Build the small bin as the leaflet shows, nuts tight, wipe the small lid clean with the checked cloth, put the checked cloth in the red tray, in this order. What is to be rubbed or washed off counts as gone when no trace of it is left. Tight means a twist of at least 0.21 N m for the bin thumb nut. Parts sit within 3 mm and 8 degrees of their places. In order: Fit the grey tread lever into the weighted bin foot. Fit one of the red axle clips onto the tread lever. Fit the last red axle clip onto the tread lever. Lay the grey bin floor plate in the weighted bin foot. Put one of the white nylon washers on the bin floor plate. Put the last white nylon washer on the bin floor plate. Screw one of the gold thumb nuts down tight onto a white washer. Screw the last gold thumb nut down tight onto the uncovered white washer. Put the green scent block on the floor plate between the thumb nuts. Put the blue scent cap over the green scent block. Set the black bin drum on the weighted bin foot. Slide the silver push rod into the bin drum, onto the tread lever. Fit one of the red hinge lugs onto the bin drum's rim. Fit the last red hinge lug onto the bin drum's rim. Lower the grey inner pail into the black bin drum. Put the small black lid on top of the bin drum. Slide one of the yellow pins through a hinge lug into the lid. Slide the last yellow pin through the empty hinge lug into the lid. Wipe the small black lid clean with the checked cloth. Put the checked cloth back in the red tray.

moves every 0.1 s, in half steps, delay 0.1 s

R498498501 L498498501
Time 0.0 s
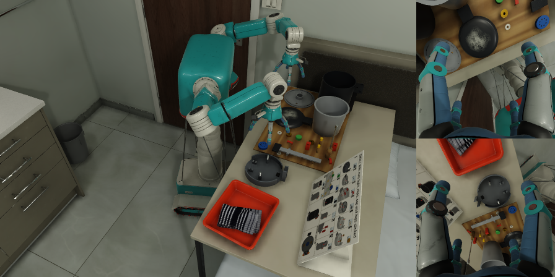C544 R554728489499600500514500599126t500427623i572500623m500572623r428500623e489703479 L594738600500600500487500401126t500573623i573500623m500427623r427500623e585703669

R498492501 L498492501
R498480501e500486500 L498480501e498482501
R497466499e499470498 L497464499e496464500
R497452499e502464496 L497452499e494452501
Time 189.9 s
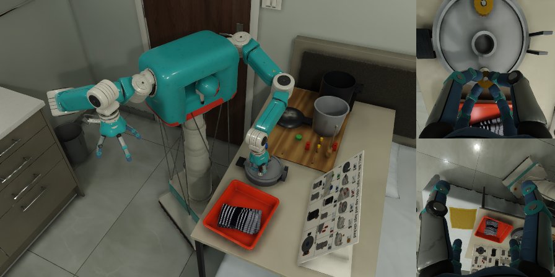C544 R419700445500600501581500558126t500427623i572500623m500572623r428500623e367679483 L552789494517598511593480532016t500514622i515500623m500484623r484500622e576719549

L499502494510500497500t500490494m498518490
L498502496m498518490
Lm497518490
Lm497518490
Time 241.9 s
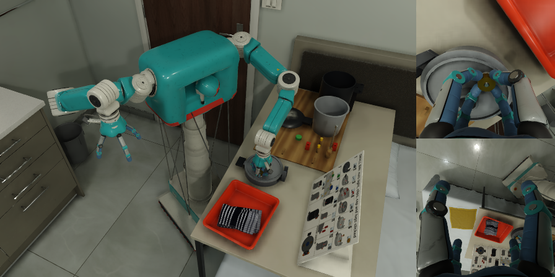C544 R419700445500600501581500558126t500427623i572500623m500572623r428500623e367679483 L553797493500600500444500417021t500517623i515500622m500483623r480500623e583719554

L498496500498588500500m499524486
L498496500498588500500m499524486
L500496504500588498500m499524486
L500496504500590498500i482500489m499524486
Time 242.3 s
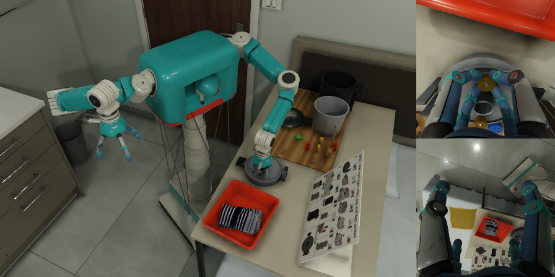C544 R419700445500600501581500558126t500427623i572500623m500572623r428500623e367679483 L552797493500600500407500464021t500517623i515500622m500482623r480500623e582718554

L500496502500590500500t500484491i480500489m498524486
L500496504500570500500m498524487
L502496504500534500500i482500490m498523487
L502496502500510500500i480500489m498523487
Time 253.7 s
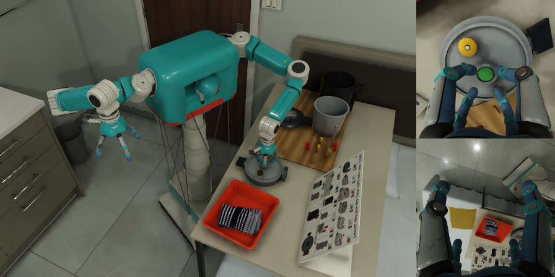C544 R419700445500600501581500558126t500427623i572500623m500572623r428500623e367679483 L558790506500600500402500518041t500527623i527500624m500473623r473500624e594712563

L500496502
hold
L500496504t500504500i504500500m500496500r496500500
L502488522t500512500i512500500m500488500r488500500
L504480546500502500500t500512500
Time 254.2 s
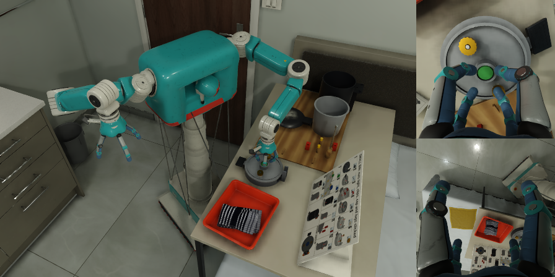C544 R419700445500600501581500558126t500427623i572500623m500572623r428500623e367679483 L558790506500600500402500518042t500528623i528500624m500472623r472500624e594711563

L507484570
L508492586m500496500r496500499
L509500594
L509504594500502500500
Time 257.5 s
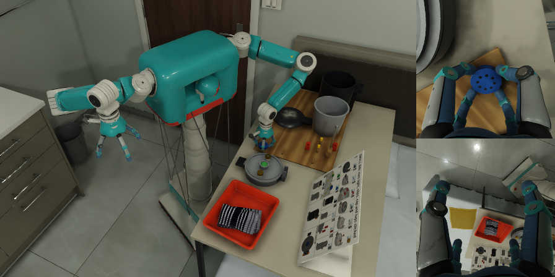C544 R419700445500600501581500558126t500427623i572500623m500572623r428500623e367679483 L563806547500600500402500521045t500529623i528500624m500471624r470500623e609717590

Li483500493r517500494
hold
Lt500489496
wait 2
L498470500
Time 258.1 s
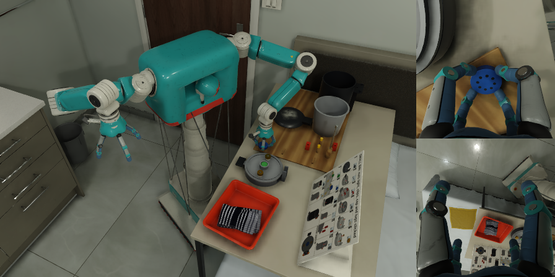C544 R419700445500600501581500558126t500427623i572500623m500572623r428500623e367679483 L563806547500600500402500521043t500528623i527500623m500472623r471500623e609717590

L498442496500498500500
L498426480500494500500
L496424462500490500500e498454478
L492440438500486500500e488462457
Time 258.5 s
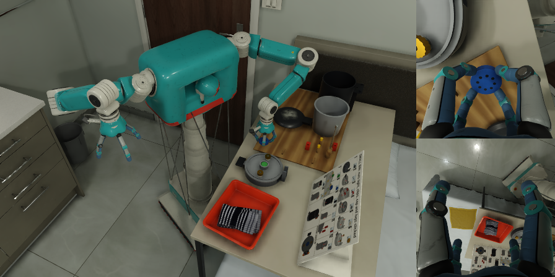C544 R419700445500600501581500558126t500427623i572500623m500572623r428500623e367679483 L562794544500600500402500518043t500528623i527500623m500472623r471500623e609711590

L488460421502484502500e479482444
L487476411502486500500
L489490409500486500500
L489498409498486500500
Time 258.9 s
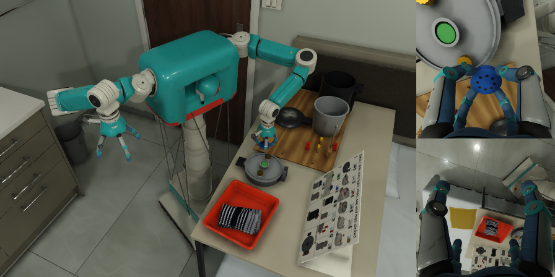C544 R419700445500600501581500558126t500427623i572500623m500572623r428500623e367679483 L560786526500600501400500507043t500528623i527500623m500472623r471500623e605707578

L488504413498486500500
L489512425500484500500
L493516444500486500500
L495510470498492498500
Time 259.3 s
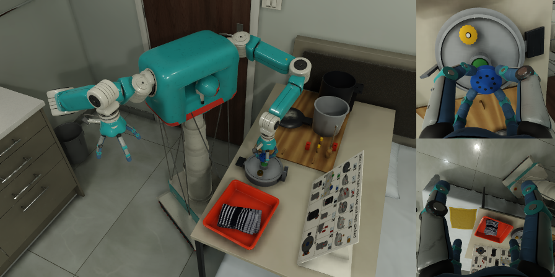C544 R419700445500600501581500558126t500427623i572500623m500572623r428500623e367679483 L558789508500600501400500495043t500528623i527500623m500472623r471500623e597710566

L497502492
hold
L500498502
hold
hold
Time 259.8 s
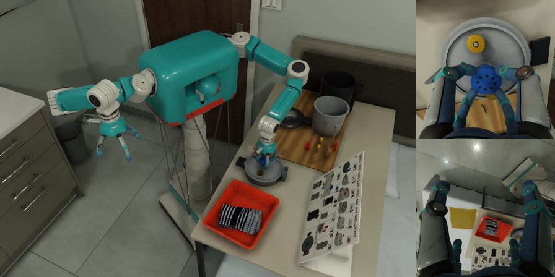C544 R419700445500600501581500558126t500427623i572500623m500572623r428500623e367679483 L558790506500600500400500493043t500528623i527500623m500472623r471500623e594712563

hold
L500498502
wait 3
L500506500
L500514500
L500516500
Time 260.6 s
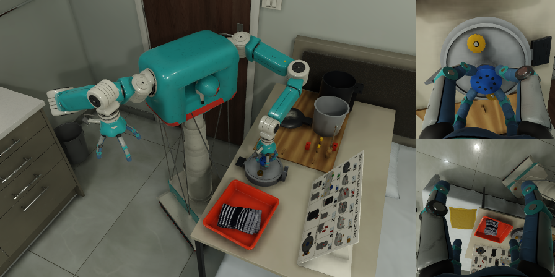C544 R419700445500600501581500558126t500427623i572500623m500572623r428500623e367679483 L558790506500600500400500493043t500528623i527500623m500472623r471500623e594712563

L500514500
L498512502
L498512502
L498516502
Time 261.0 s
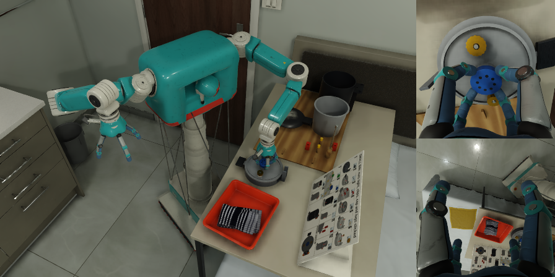C544 R419700445500600501581500558126t500427623i572500623m500572623r428500623e367679483 L558794506500600500400500493043t500528623i527500623m500472623r471500622e593714563

L500514500
hold
hold
L500506502
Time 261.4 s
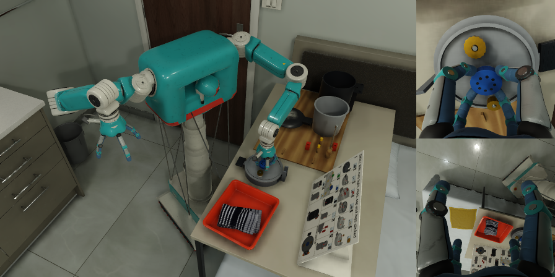C544 R419700445500600501581500558126t500427623i572500623m500572623r428500623e367679483 L558796506500600500400500493043t500528623i527500623m500472623r471500623e593716563

hold
hold
L500508502
L500510502
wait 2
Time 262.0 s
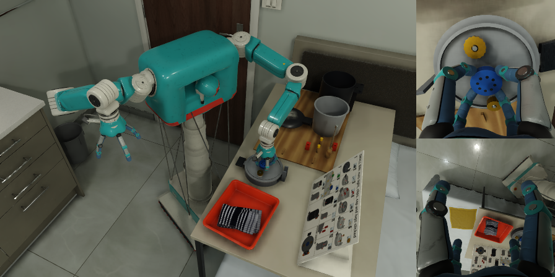C544 R419700445500600501581500558126t500427623i572500623m500572623r428500623e367679483 L558796506500600500400500493043t500528623i527500622m500472623r471500623e593716563

L500498502
L500490502m499516494
Lm499516494
L500494500m499516494
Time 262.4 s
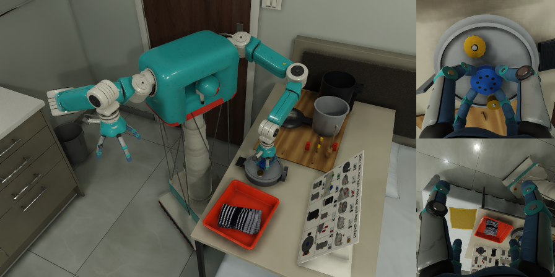C544 R419700445500600501581500558126t500427623i572500623m500572623r428500623e367679483 L558796506500600500400500493043t500528623i527500623m500472623r471500623e593715563

Lm499516494
Lm499516494
Lt500491497i488500496m499512496r513500496
L500496502t500497499i496500499m500504499r505500499
L500498502t500501500i501500500m500499500r499500500
Lt500502500i502500500m500498500r498500500
L500496500t500503500i503500500m500497500r497500500
L500478500t500504500i504500500m500496500r496500500
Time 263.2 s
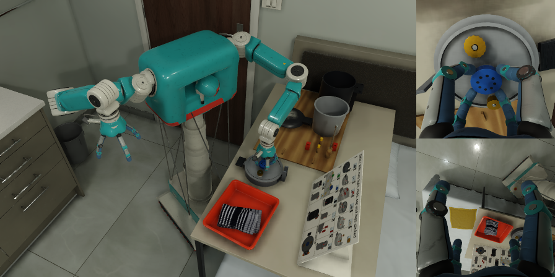C544 R419700445500600501581500558126t500427623i572500623m500572623r428500623e367679483 L558796506500600500400500493047t500531623i529500623m500470623r468500623e593715563

L498460502t500504500i505500500m500496500r496500500
L498468502r498500500
Lm500498500
hold
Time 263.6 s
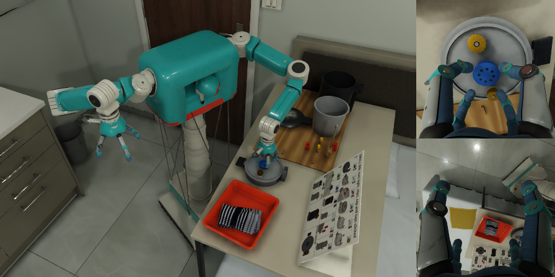C544 R419700445500600501581500558126t500427623i572500623m500572623r428500623e367679483 L558790506500600500400500493055t500535623i534500623m500466623r465500623e594712563

Li501500500
Li501500500m500499500r499500500
Lt500511502i512500502m500488502r489500502
Lt500536499i536500499m500464499r464500499
Lt500554488i555500488m500445488r445500488
Lt500554477i557500475m500443475r443500475
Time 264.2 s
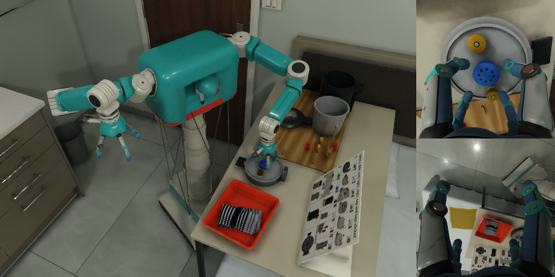C544 R419700445500600501581500558126t500427623i572500623m500572623r428500623e367679483 L558790506500600500400500493081t500548625i547500625m500454625r454500625e594712563

Lt500537476i540500475m500460475r460500475
Li520500482r480500482
Lt500508492
hold
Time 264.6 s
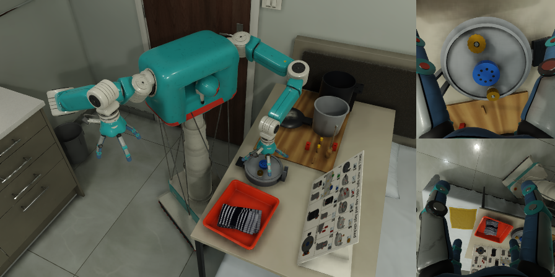C544 R419700445500600501581500558126t500427623i572500623m500572623r428500623e367679483 L558790506500600500400500493126t500602602i602500603m500399603r398500602e594712563

L502494504t500499502i498500502m500502502r503500504
L511470513500498500500t500489509i490500509m500510509r512500510
L525446526500494500500t500488509i491500507m500510508r511500509
L543440546500494500500t500489508i494500504m500506504r507500505
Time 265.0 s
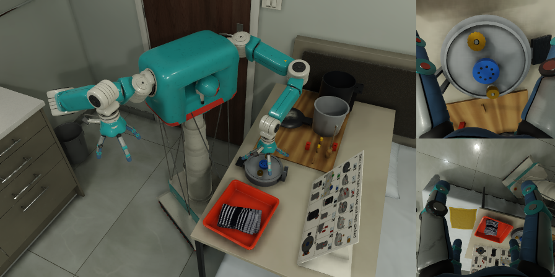C544 R419700445500600501581500558126t500427623i572500623m500572623r428500623e367679483 L559788507500600500400500492126t500601604i599500606m500401606r401500605e595711564

L556446563500494500500t500492506i500500499m500500499r500500499
L565454570500494500500t500494505i502500497m500498497
L569460572500496500500t500494505i514500486m500486486r485500486
L569464574500496502500t500488508
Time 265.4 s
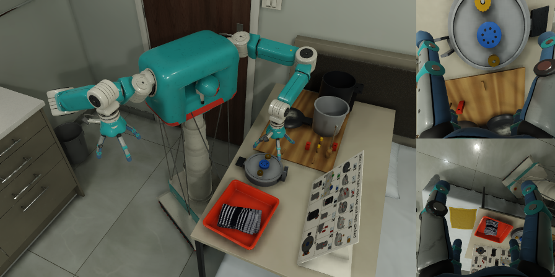C544 R419700445500600501581500558126t500427623i572500623m500572623r428500623e367679483 L570777519500600499401500488126t500588613i590500614m500410614r410500614e605702578

L569466574502496502500t500487508i513500487m500487487
L569470574502496500500t500487506e521464588
L570472576500496500500t500490503
L570472576500496500500
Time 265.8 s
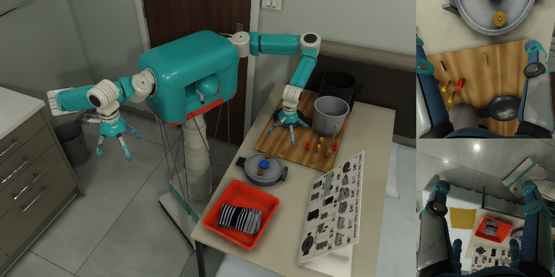C544 R419700445500600501581500558126t500427623i572500623m500572623r428500623e368680483 L586770535500600500401500485126t500575622i603500602m500398602r398500602e612695599

L572474576502496500500t500498500
L572474576502496500500
L572476576500496500500t500501500
L572476576500496500500
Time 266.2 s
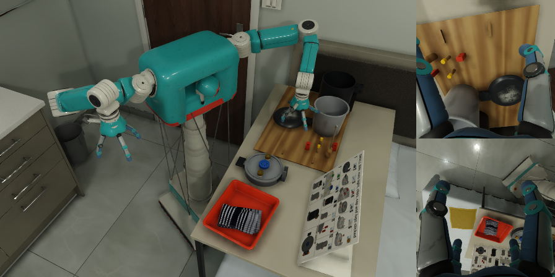C544 R419700445500600501581500558126t500427623i572500623m500572623r428500623e368680482 L601764552500600500402500482126t500569623i604500600m500396601r397500602e613690619

L572476576t500502500
L572478576500496500500t500508497i497500503m500503503r502500502
L572478576500496498500
L572478578502496498500t500497501i489500509m500511509r510500508
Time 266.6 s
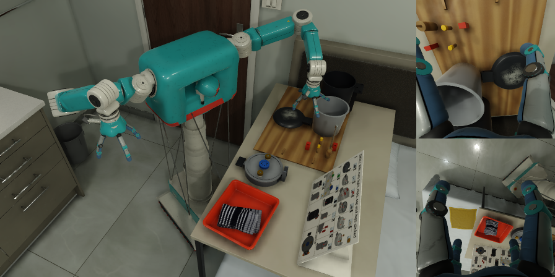C544 R419700445500600501581500558126t500427623i572500623m500572623r428500623e368680482 L617760568499600499402499479126t500572622i603500601m500397601r398500602e609686637

L572480577502496500500i493500506m500507506r508500506
L572480576m500504502r505500503
L572480576500496500500i500500499m500500499r500500499
L572480576i502500497m500498497r498500497
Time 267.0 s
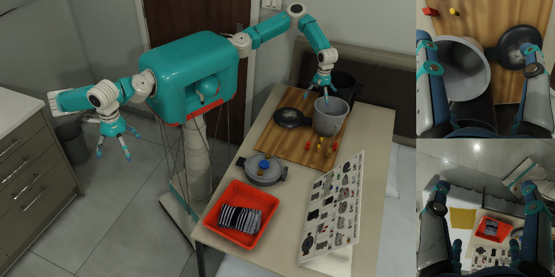C544 R419700445500600501581500558126t500427623i572500623m500572623r428500623e368680482 L632756585499600500403499477126t500570623i591500613m500409613r409500613e604683648

L572482577500496500500i514500486m500486486r485500486
L572482576500496500500
L572482576502496498500t500499500i513500487
L572482576502496498500t500502499r497500496
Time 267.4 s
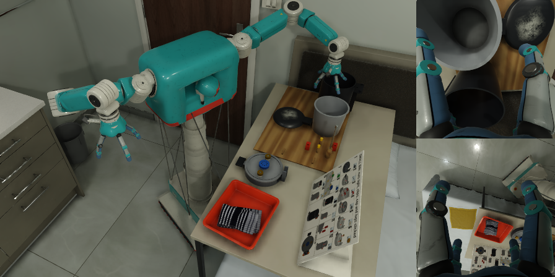C544 R419700445500600501581500558126t500427623i572500623m500572623r428500623e368680482 L648752601499600499403499474126t500569623i597500608m500402607r401500606e601682653

L570486576500494500500t500506498i501500500m500500501r503500504
L563492568500494500500t500501500i494500506m500505506r508500508e509502487
L552498555500494500500t500506498i497500502m500501500r498500498
L529498529500496498500t500496501i491500507m500508506r506500504
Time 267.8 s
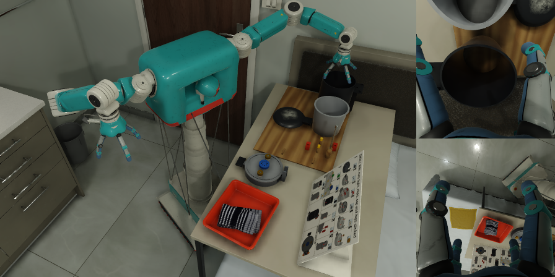C544 R419700445500600501581500558126t500427623i572500623m500572623r428500623e368680483 L663750618499600500405499470126t500573622i600500604m500400605r401500606e601682652

L509500511t500497501i488500509m500507505r508500505
Li487500509m500504502r510500507
Li489500507m500499498r511500507
Li492500505m500497496r511500507
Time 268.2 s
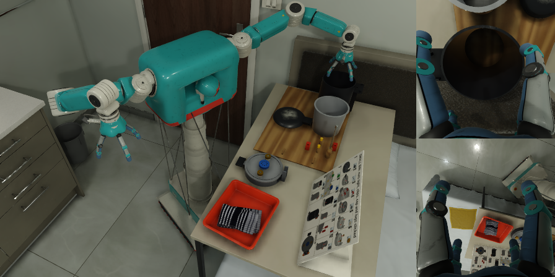C544 R419700445500600501581500558126t500427623i572500623m500572623r428500623e367679483 L667750621500600500405500468126t500570623i589500613m500410614r409500612e602683651

Lt500510496i487500508r511500507
Lt500512495m500485486r512500508
Li488500505r511500506
Li488500502r512500504
